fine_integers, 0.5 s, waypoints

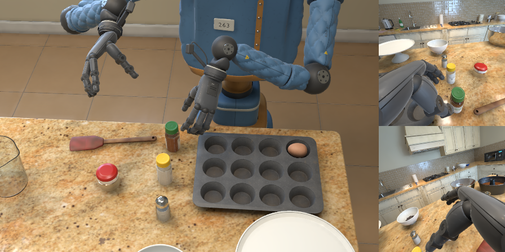R 491 -325 1205, 65 48 -60, 67 -73 15, 96, tips 17 -13 122, 29 106 124, 6 107 125, -18 107 121. L 465 -145 1048, 9 -53 -84, -99 -16 0, 64, tips 17 -7 123, 27 -86 124, 6 -87 125, -16 -88 121. Camera 1362 -27 2033, -66 -8 -75, -9 100 -3
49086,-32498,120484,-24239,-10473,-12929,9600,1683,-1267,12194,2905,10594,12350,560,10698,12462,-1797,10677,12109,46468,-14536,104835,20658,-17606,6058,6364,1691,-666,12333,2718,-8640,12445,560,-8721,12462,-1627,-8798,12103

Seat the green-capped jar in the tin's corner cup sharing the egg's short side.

49099,-32502,120475,-24241,-10485,-12938,9600,1682,-1267,12195,2905,10593,12350,560,10697,12462,-1797,10676,12109,47031,-17942,99237,20697,-17462,6073,4664,1698,-1528,12333,2672,-7656,12447,560,-7781,12465,-1587,-7854,12102
